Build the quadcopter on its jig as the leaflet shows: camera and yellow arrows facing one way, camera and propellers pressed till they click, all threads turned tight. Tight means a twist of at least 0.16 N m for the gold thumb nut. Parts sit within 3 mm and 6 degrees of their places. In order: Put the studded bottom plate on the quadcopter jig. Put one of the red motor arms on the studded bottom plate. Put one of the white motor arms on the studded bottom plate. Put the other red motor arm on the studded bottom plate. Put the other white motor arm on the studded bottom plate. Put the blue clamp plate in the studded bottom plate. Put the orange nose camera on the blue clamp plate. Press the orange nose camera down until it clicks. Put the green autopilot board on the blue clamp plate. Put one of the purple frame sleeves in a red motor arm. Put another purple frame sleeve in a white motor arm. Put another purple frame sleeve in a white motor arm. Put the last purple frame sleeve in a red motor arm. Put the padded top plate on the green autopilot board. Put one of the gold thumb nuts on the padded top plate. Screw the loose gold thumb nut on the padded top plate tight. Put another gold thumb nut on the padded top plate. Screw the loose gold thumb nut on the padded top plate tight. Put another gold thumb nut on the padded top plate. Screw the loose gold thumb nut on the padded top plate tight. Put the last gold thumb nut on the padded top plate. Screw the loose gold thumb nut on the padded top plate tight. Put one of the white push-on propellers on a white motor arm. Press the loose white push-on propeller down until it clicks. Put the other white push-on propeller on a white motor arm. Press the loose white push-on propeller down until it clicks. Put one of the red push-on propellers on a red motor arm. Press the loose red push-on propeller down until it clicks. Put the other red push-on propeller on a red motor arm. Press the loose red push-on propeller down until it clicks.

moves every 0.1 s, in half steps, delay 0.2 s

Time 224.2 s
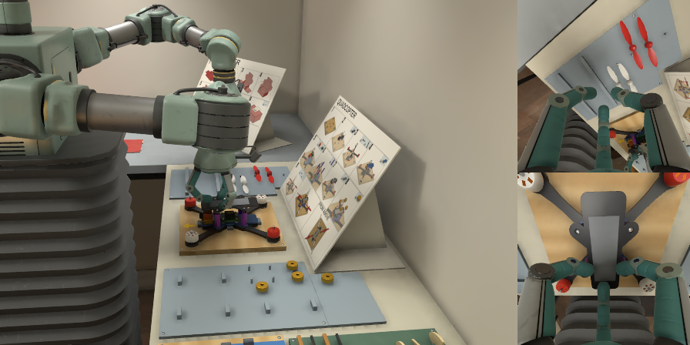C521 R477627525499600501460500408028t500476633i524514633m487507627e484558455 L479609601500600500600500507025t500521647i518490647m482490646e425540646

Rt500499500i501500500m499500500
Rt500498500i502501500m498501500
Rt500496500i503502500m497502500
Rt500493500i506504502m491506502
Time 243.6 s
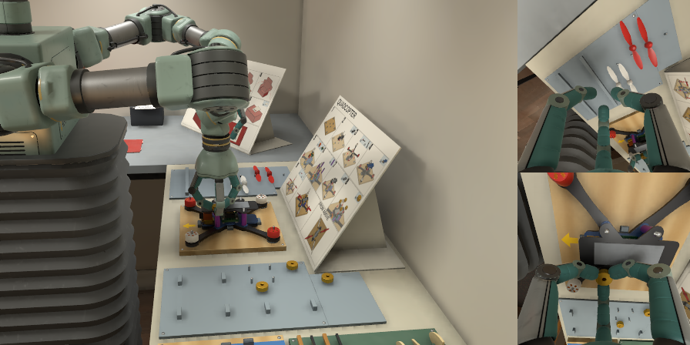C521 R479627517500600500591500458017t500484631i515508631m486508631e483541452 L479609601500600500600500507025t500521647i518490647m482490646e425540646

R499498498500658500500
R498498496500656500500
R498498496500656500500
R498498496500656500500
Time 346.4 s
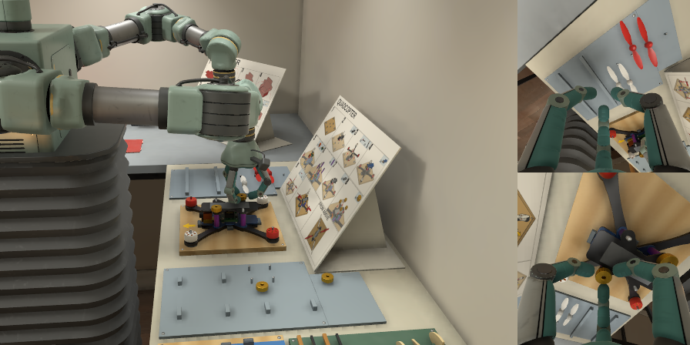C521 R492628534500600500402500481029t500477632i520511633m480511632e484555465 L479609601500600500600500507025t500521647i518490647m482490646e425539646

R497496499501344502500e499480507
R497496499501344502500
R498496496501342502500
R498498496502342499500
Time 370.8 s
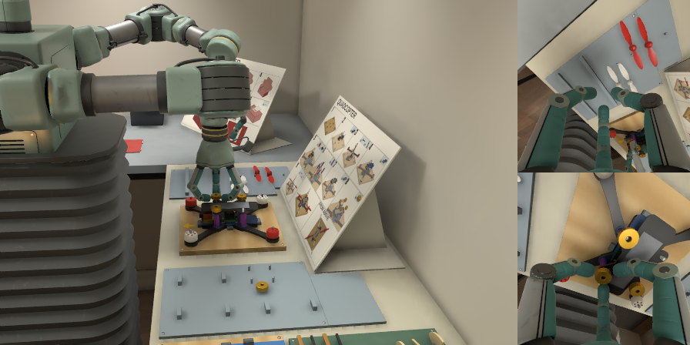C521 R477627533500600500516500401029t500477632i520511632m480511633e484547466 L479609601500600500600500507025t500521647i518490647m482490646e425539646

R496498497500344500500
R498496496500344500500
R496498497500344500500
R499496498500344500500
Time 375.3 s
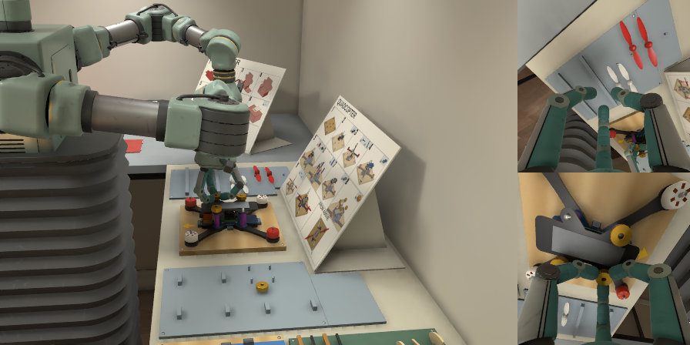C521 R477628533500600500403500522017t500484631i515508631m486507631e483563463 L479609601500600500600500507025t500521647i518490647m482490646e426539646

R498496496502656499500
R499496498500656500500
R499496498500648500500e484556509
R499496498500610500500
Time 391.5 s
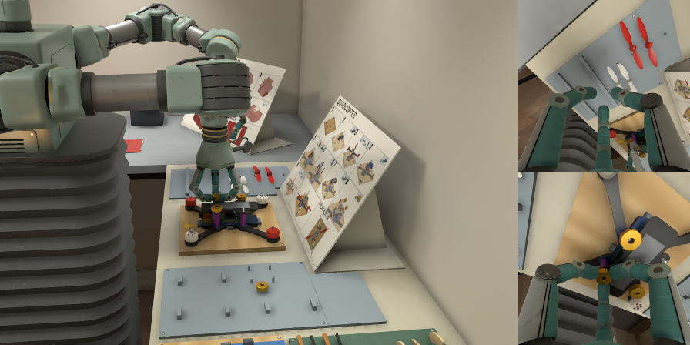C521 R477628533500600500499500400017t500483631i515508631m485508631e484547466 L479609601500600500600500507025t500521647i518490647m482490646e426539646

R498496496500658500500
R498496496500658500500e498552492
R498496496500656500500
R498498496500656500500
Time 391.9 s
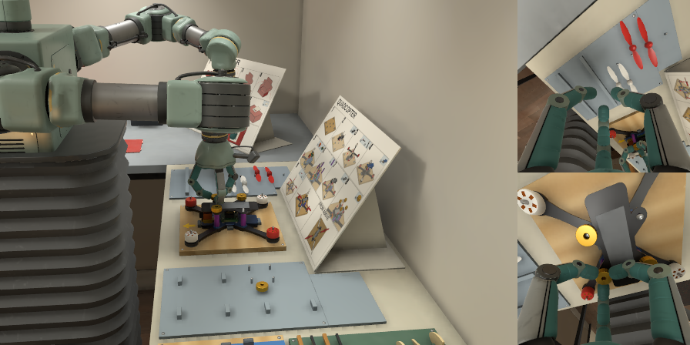C521 R477628533500600500425500434017t500483631i515508631m485508631e484553464 L479609601500600500600500507025t500521647i518490647m482490646e426539646

R498498496500656500500
R498498496500658500500
R498496496500658500500
R498496496500658500500
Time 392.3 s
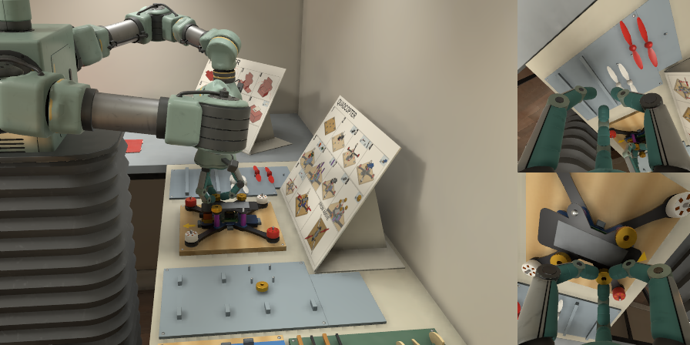C521 R477628533500600500401500512017t500483631i515508631m485508631e483561463 L479609601500600500600500507025t500521647i518490647m482490646e426539646

R498496496502656499500
R499496498502656499500
R499496498502656499500
R499496498500650500500
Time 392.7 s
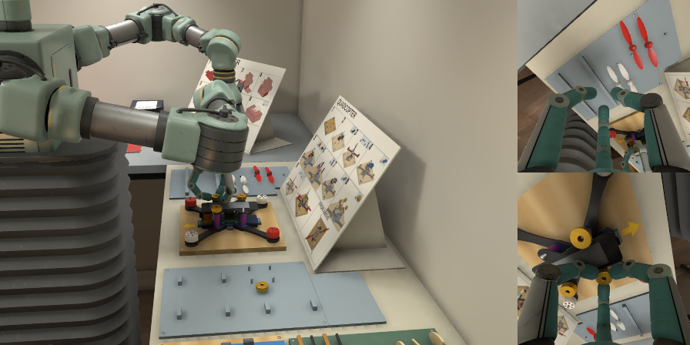C521 R477628533500600500443500582017t500484631i515508631m485508631e482569463 L479609601500600500600500507025t500521647i518490647m482490646e426539646

R499496498500610500500
R499496498500564500500
R499496498500526500500t500506496i489494493m509494494
Rt500504497i492495494m506495495
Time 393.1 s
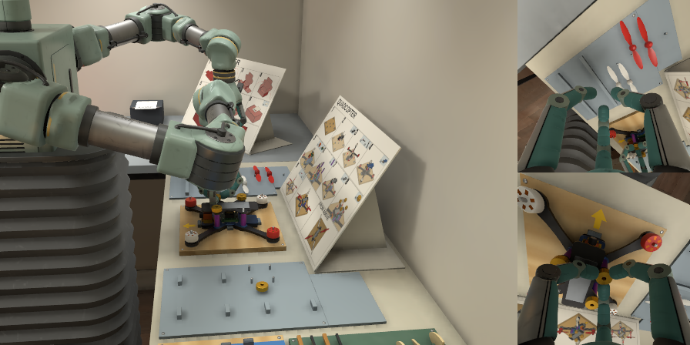C521 R477628533500600500514500599017t500484631i515508631m486508631e480576463 L479609601500600500600500507025t500521647i518490647m482490646e426539646

hold
Rt500506496i490495493m508494494
Rt500503498i495497497m504497497
Rt500501500i499500500m500501500
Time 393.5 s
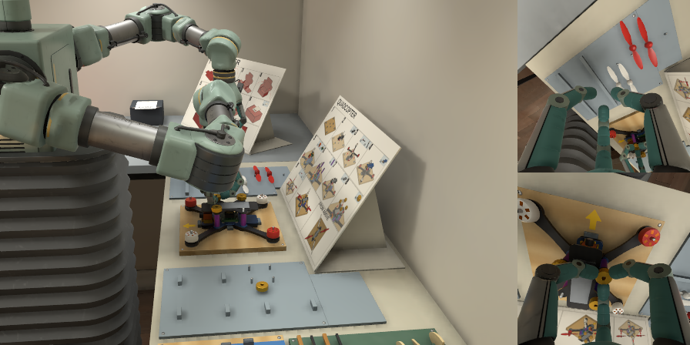C521 R477628533500600500520500598018t500483631i515508631m486508631e480577463 L479609601500600500600500507025t500521647i518490647m482490646e426539646

Rt500499500i501501500m499501500
Rt500497500i502502500m498502500
Rt500496500i503502500m497502500
R496498497
Rt500498500
R496498497m498501500
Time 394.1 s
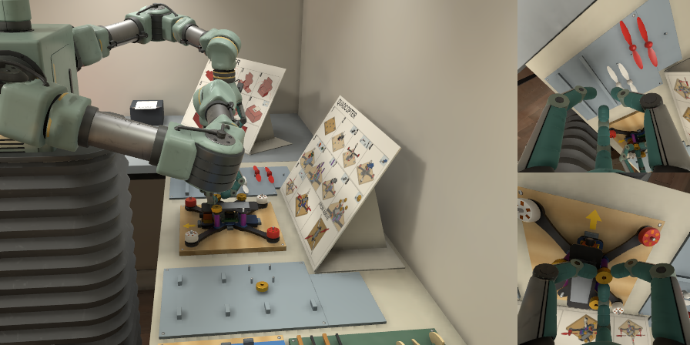C521 R477628533500600500520500598023t500480632i518510632m483510631e480577463 L479609601500600500600500507025t500521647i518490647m482490646e426539646

R496498497500474500500t500499501m498501501
R499496498500430500500
R499496498500386500500
R499496498500358500500
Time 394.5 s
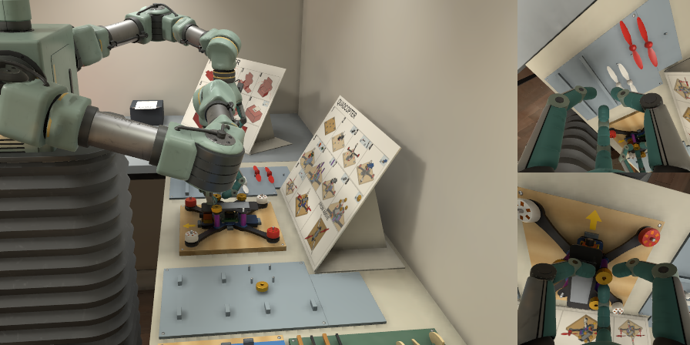C521 R477628533500600500518500598028t500478632i519511632m481511632e480577463 L479609601500600500600500507025t500521647i518490647m482490646e426539646

R498498496500348500500t500499500
R498496496500344500500t500499500i501501501
R498496496500344500500e508456502
R499496498500344500500
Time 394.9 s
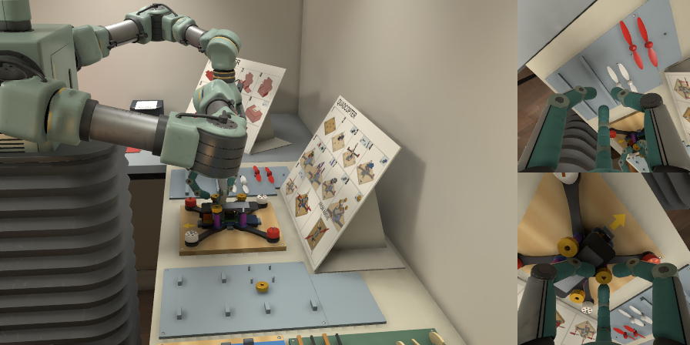C521 R477628533500600500454501589029t500478633i519511632m480511632e482570463 L479609601500600500600500507025t500521647i518490647m482490646e426539646

R497498499500344500500
R497498499500344500500
R499496498500344500500
R499496498500342500500
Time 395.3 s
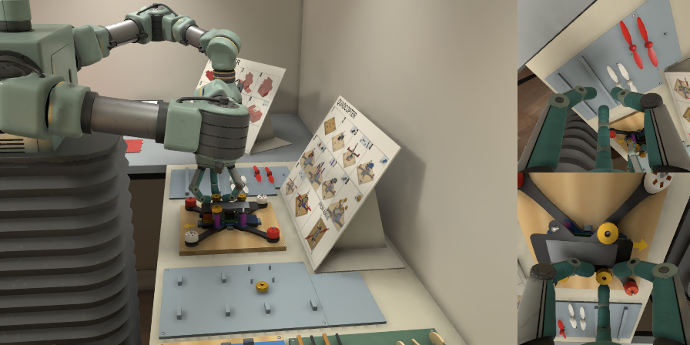C521 R477628533500600500403500526030t500477632i520511633m480511632e483563463 L479609601500600500600500507025t500521647i518490647m482490646e425539646

R499498498498342501500
R499498498498342501500
R498498496500344500500
R498498496500344500500
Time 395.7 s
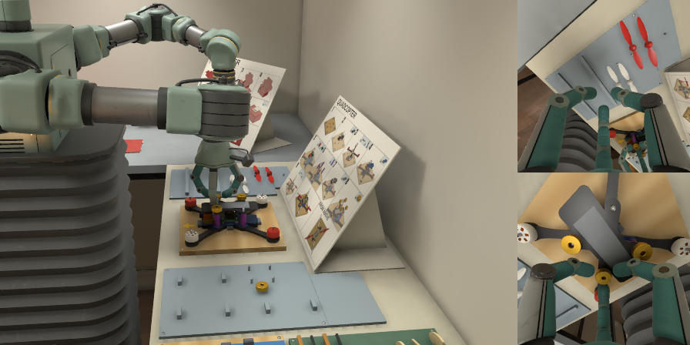C521 R477627533500600500417500445029t500477632i519512633m480511632e484555464 L479609601500600500600500507025t500521647i518490647m482490646e425539646

R498498496500344500500
R498496496500344500500
R499496498500342500500
R497496499500342500500
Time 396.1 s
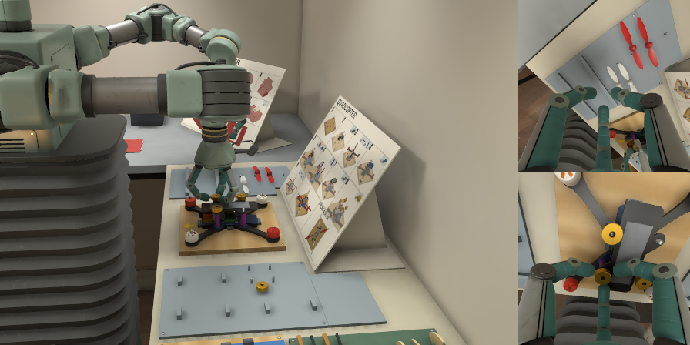C521 R477628533501600500486500401030t500477632i520512633m480511632e484548466 L479609601500600500600500507025t500521647i518490647m482490646e426539646

R497498499500342500500
R496498497498344501500
R498498496498344501500
R499498498498344501500
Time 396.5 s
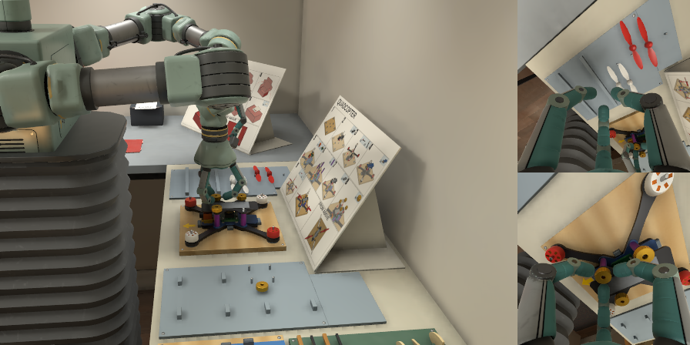C521 R477627533501600500565500424030t500477632i520512633m480511632e483542468 L479609601500600500600500507025t500521647i518490647m482490646e426539646

R501498497500344500500
R499498498500342500500
R498496496500342500500
R496498497500342500500
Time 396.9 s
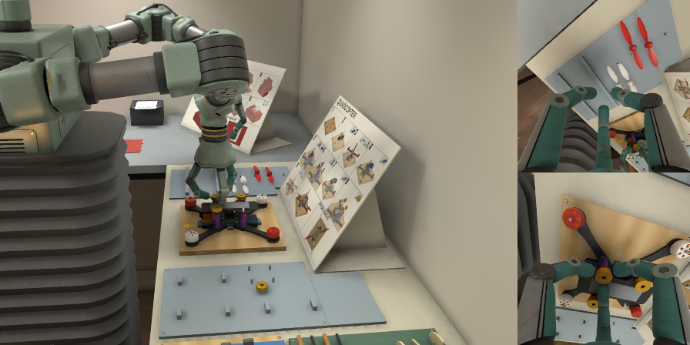C521 R477628533500600499600500497030t500477632i520512633m480511632e482537470 L479609601500600500600500507025t500521647i518490647m482490646e426539646

R496498497500368500500
R497498499500414500500
hold
R499496498500486500500
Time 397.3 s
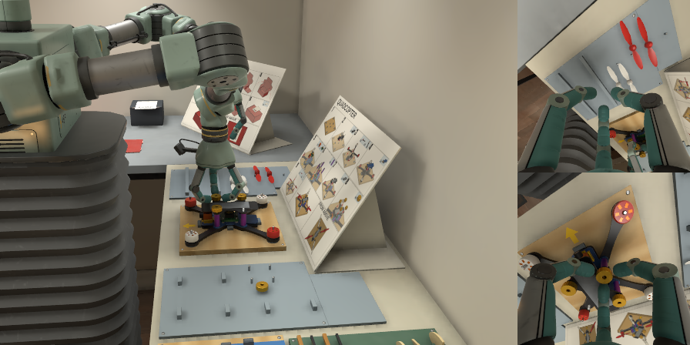C521 R477628533501600500570500572030t500477632i520512633m480511632e482533472 L479609601500600500600500507025t500521647i518490647m482490646e426539646

hold
hold
hold
Rt500504500i496498500m503498500
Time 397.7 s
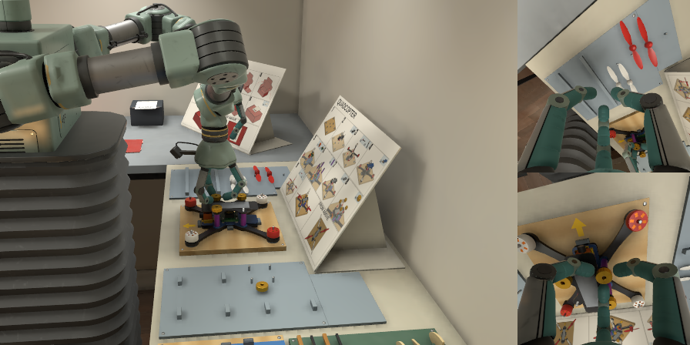C521 R477627533500600500555500583030t500477632i520512633m480511632e481533472 L479609601500600500600500507025t500521647i518490647m482490646e426539646

Rt500512500i489494500m510494500
Rm510494500
Rt500501499i497498498m503498498
Rt500504495i492495492m507496493
Rt500508492i486492487m512493488
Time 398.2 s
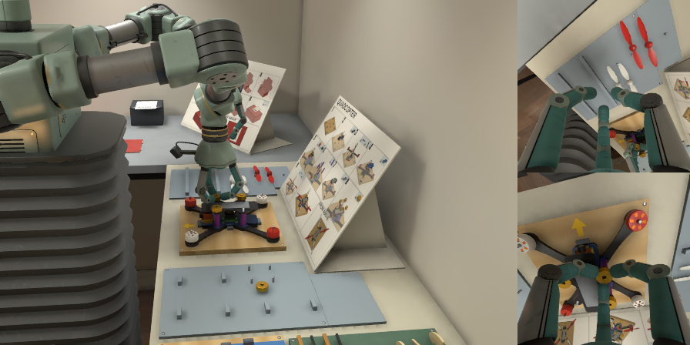C521 R477627533500600500556500583018t500484634i515509635m485508634e481533472 L479609601500600500600500507025t500521647i518490647m482490646e426539646

R499498498500508500500t500506495i490494492m508496493
R498496496500546500500i491495494m507497495
R498496496500592500500e505524493
R498496496500630500500
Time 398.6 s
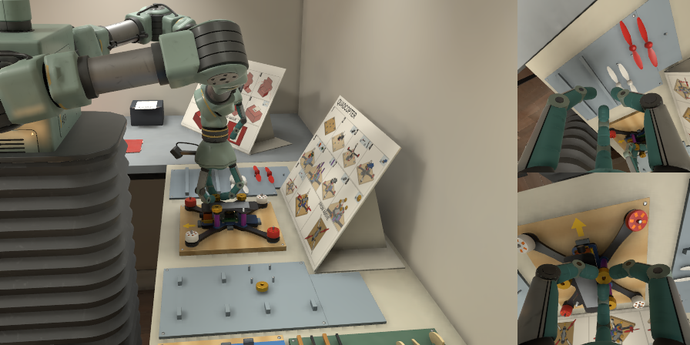C521 R477628533500600500556500583017t500483632i515508632m486508631e481533472 L479609601500600500600500507025t500521647i518490647m482490646e426539646

R499496498502648499500m507496495
R499496498502654499500i490495493m508496494
R497496499502656499500t500507496i489494492m509495494
R497496499500658500500t500508495i488493491m511494493
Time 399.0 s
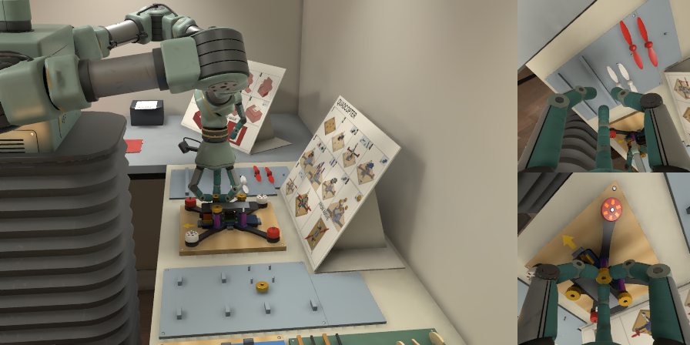C521 R477628533500600500591500541018t500483631i515508632m486508631e482536470 L479609601500600500600500507025t500521647i518490647m482490646e426539646

R499496498500658500500t500509494i487493490m511494492
R499496498500658500500
R498496496502656499500
R498496496502656499500
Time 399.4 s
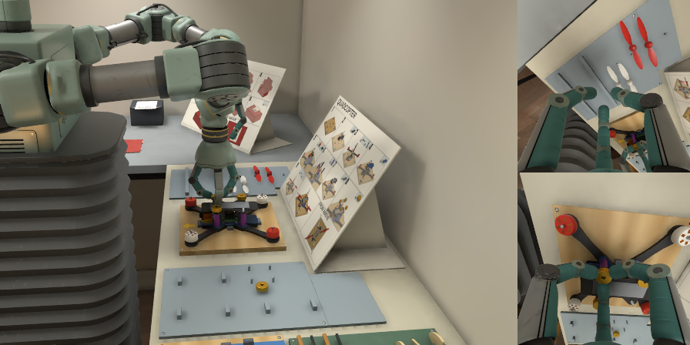C521 R477628533500600500591500459017t500483631i515508632m486508631e483540469 L479609601500600500600500507025t500521647i518490647m482490646e425539646

R498496496502656499500
R499496498500658500500
R499496498500658500500
R499496498500658500500
